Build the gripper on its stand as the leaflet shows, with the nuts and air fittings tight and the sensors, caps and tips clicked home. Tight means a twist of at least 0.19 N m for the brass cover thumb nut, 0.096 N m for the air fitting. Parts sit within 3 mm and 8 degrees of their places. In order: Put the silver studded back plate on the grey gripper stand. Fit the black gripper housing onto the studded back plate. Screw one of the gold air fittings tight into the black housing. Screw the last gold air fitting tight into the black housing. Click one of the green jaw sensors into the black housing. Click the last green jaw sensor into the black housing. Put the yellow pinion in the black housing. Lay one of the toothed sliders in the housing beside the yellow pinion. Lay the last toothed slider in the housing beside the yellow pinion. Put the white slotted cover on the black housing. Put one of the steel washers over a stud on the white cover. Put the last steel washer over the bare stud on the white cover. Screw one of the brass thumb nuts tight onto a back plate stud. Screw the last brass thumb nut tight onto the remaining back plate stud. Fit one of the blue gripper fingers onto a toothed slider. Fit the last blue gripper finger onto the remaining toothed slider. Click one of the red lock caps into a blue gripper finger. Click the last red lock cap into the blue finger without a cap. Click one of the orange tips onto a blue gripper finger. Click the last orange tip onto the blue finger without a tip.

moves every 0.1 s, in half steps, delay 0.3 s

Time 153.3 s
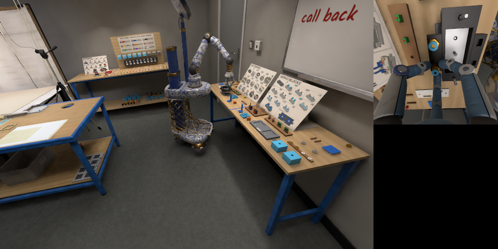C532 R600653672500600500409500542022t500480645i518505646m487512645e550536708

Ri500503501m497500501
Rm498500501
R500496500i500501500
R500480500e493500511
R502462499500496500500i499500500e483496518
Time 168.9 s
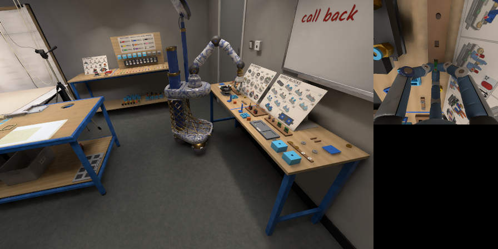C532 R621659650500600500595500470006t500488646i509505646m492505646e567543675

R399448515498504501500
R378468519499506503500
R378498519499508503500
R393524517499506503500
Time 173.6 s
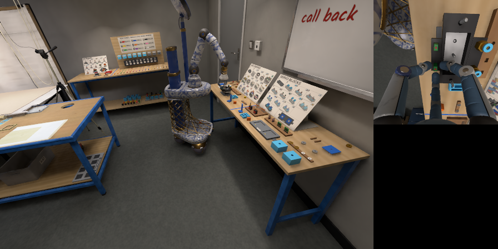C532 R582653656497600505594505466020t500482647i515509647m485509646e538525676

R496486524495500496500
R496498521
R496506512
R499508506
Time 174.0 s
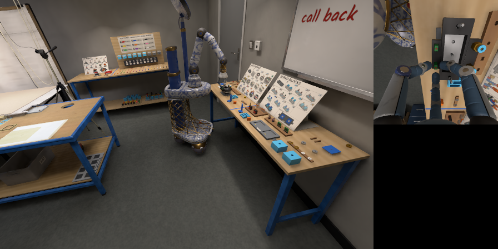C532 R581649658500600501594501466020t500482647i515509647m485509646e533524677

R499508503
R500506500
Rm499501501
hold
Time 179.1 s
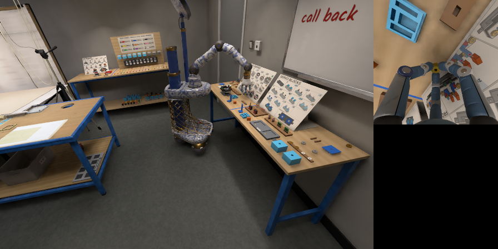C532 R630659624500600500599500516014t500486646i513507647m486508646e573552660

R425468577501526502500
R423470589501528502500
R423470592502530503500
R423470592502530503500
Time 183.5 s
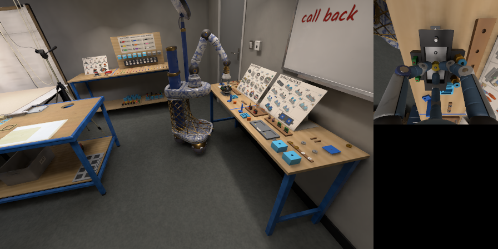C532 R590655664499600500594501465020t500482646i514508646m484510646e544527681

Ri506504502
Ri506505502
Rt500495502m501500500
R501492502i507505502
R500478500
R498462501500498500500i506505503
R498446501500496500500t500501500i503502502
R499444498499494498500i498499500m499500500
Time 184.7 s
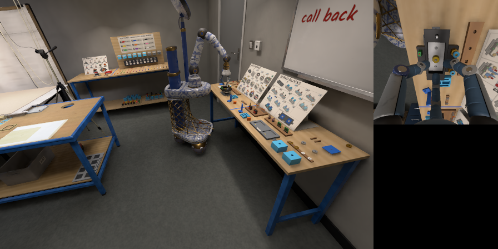C532 R590644664500600500595500468028t500478647i522513648m484510646e534524680

hold
hold
Rt500492503i507504503m492505503
Rt500473506i524514506m475514506
Rt500451502i542524503m460523503
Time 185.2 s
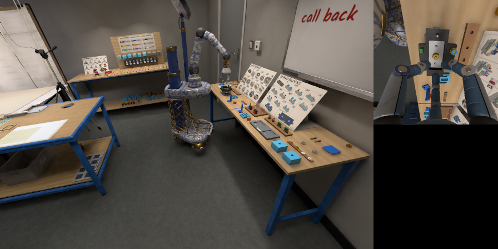C532 R590640664500600500595500470026t500479647i518511646m482510646e531523680

Rt500450496i544525497m457525497
Ri531518494m469518494
Rt500485496m483510495
hold
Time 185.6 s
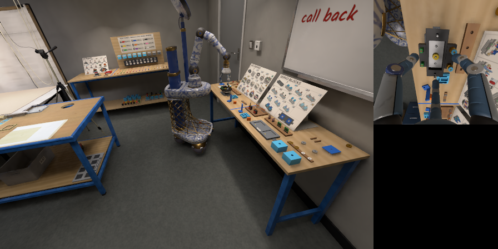C532 R590640664500600500595500470097t500442652i548528652m453527652e531523680

Rt500498499
hold
R501500502500498500500t500505500i498499500m502499500
R508502514500490500500t500512500i493496500m507496500
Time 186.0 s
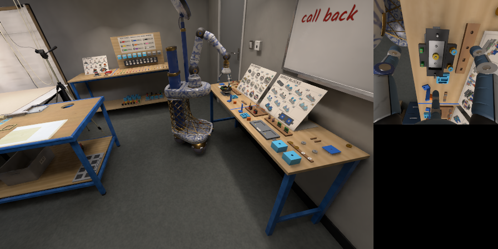C532 R590640664500600500595500470142t500418647i570541647m430541647e531523680

R517502527500480500500t500513500i490494500m510494500
R527504544500468500500t500510500i490494500m510495500
R537506560500458500500t500506500i490495500m509495500
R541508566500452500500t500504500i490495500m509495500
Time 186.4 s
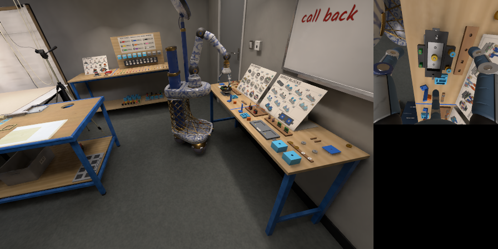C532 R592641666500600500597500475134t500427647i566538647m434538647e532523680

R539508568500452500500t500504500i490494500m509494500
R541506566502452499500t500505500i491494500m509494500
R542506565501452497500t500507500i490494500m509494500
R546506563501452497500t500508500i490494500m510495500
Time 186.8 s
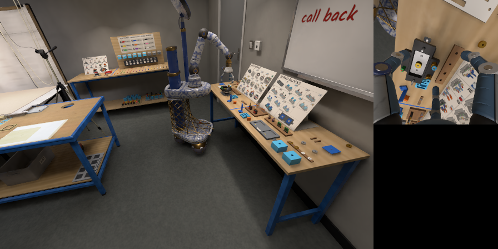C532 R600642679499600500600501507110t500436647i553531647m446531647e538525684

R549506561502452499500t500508500i490494497m510495499
R553506559502452499500t500508500i490494492m510494494
R555504555502452499500t500508500i490494489m510494490
R556504553502452499500t500508500i489494489m511494488
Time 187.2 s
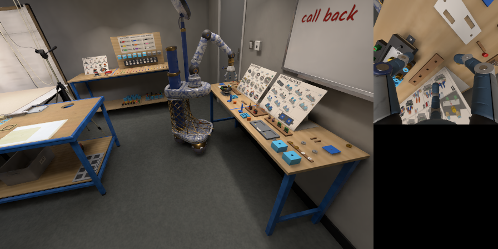C532 R610644693500600500590500543086t500444647i541524647m457525647e545529688

R557504552501452497500t500511494i490494493m510494491
R557504552501452497500t500512490i491495497m509495495
R557504552501454497500t500511488m509495498
R560506552501454497500t500511491i495497499m505497499
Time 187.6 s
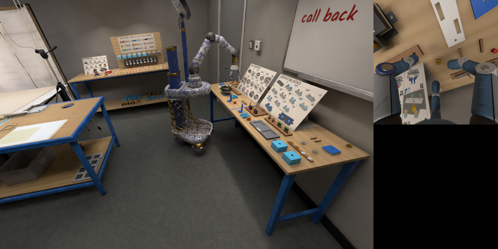C532 R623645705499600500568501573058t500454647i528516635m471517636e556535692

R560506552502452499500t500509495i495497500m504497500
R557510552502450499500t500507498i496498500m504498500
R554516549501450497500t500505500
R549530545501450497500t500505500m502499500
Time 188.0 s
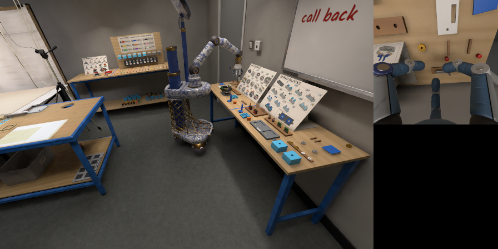C532 R636646717500600500538500593035t500470633i520511633m480512632e566544695

R540542539501452497500t500506500
R528542527501462497500t500503499i497498498m502498499
R515532517501474497500t500501500i500500499m500499500
R506516506t500501499i499499499m502499499
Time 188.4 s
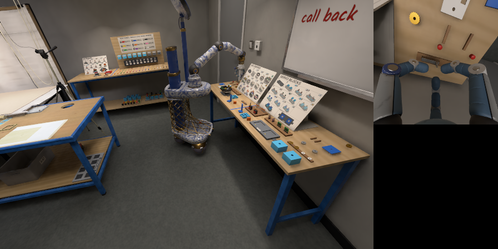C532 R648652727499600500500500600026t500477633i517510633m483510633e576557698

Rt500502501i501501501m499501501
R500500500500500500500
hold
hold
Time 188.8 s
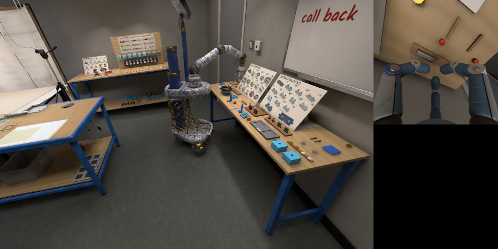C532 R651657730500600500484500599022t500480632i516509632m484509632e581564700

hold
hold
R502514499500498500500
R503528498500496500500
R503540498
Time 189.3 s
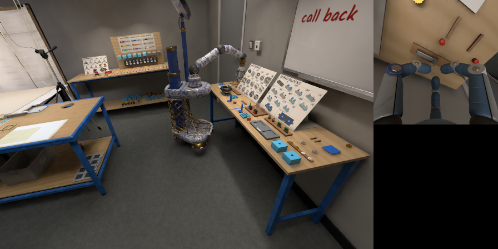C532 R651657730500600500484500599022t500481633i516510633m483510633e581564700

R502544499t500503500i498498500m503498500e506520510
R500534500t500505500i496497500m505497500
R500522500t500505500i496497500
R499510498t500505500i496498500m505497500
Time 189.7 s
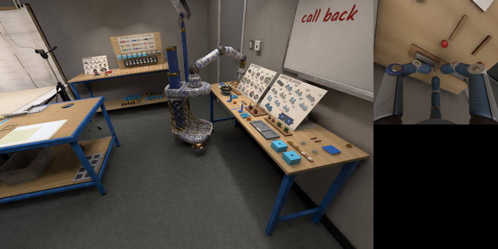C532 R651664730500600500482500598022t500481633i516510633m483510633e582567700

Rt500505500i495498500m505497500
R500500500t500505500i495498500m503499500
Rt500505499i495497500m500500499
Rt500501498i498499498m504498497
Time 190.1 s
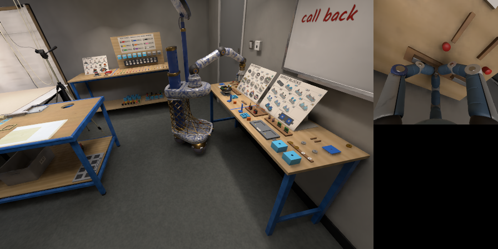C532 R651668730500600500482500598010t500488633i512507633m489506633e583570702

Rt500503497i495496495m508496495
R500500500t500505495i492495492m511494492
Rt500505496i493496494m509496494
Rt500505497
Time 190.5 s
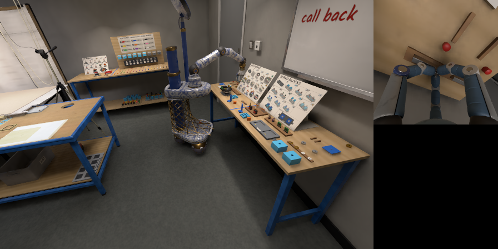C532 R651668730500600500482500598007t500490633i510506634m489506633e583570702

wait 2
R499478498
R496456498
R487436490
R475428478
R451434455t500506496i491496493m510495494
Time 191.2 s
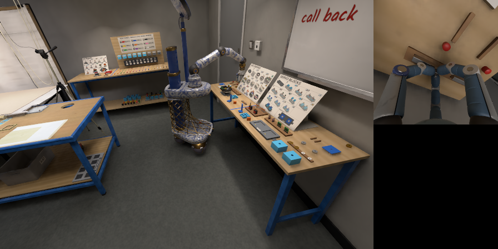C532 R651667729500600500482500598007t500490633i510506633m489506633e583569701

R428448436i490495492m511495493
R411462421t500507495
R404474413499502503500m511494492
R403480411
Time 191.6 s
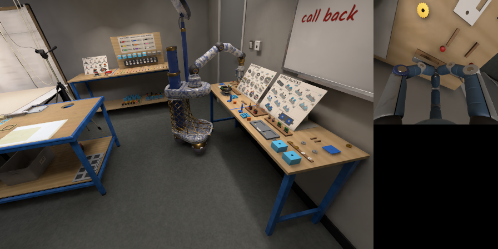C532 R645653724500600500482500598007t500490633i510506633m489506633e576555697

R403482411i489495492
R402482410498502504500
R402482410
R402482410
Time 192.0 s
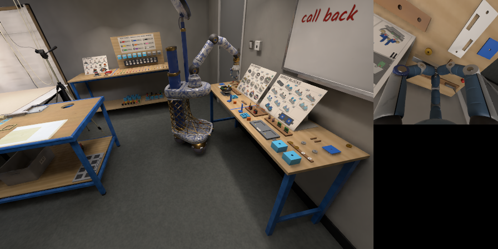C532 R625646707501600501483499599007t500490633i510506633m490506633e560537686

R403486411499502503500
R410508419
R422530430
R450538453
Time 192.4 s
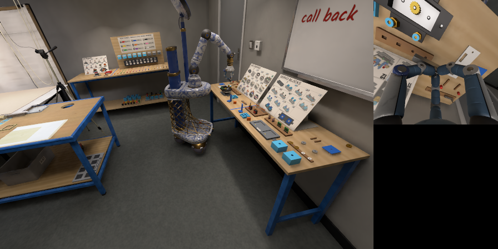C532 R603642687500600501484499599007t500490633i510506633m490506634e541526679

R475534475
R489520490
R495506496498502501500
hold
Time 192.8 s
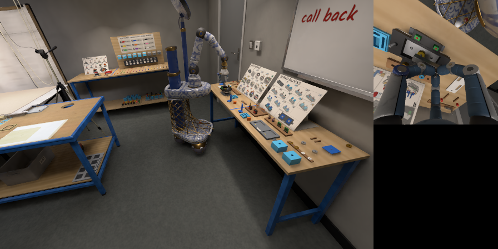C532 R587647673499600501485499599007t500490633i510506633m490506634e532523676

R500500500498500501500
hold
hold
hold
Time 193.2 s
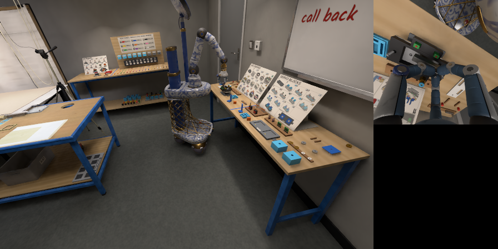C532 R585649672499600501485499599007t500490633i510506633m490506634e533524675

R504506500502502499500
R504512500503504498500
R502512499
R499510498
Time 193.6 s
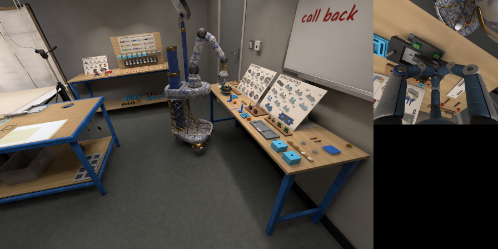C532 R585650672499600500485500599007t500490633i510506633m490506634e534524676

R498508501
R500508500
R500510500497500499500
R501510502494500499500
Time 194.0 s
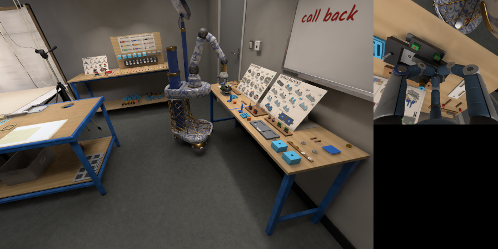C532 R585653672499600502487498599007t500490633i510506633m490506634e536525675

R499504503494502499500
hold
R500500500500500500500t500506496i488496491m511495493
R500500500
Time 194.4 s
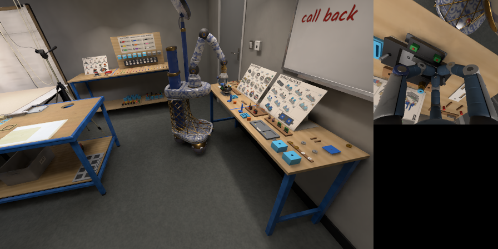C532 R586655672500600499487501599007t500490633i510506633m490506634e538525675

hold
hold
hold
R500504500497500499500
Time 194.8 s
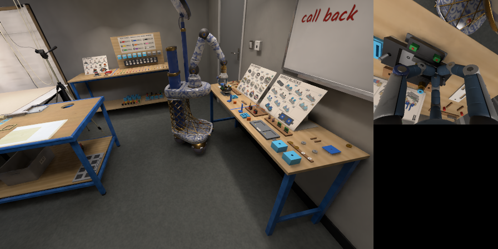C532 R586655672500600499487501599007t500490633i510506633m490506634e538525675

R498508501494500499500
R498510501493500500500
R498508501494500499500
R501504502497500499500
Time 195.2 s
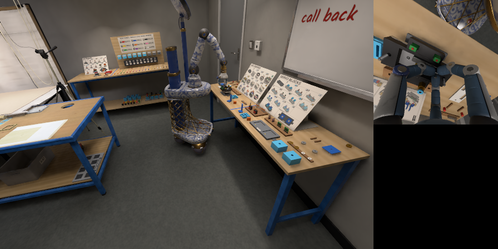C532 R586655672500600497487503599007t500490633i510506633m490506634e538525676

hold
R500504500
hold
hold
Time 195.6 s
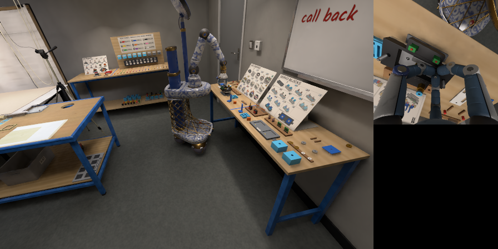C532 R585656672501600494487506599007t500490633i510506633m490506633e539526677

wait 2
R498504501
Rt500505497i491497493m508496495
Rt500502499i497499498m503499498
Rt500499500i501500500m499500500
Rt500498500i501501500m499501500
Rt500498500i502501500m498501500
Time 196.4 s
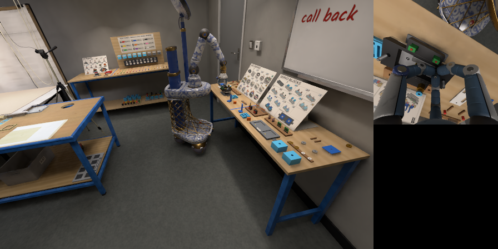C532 R585656672501600494487506599007t500490633i510506633m490506633e539526677

Rt500498500
Rt500497500i503502500m497502500
Rt500497500
hold
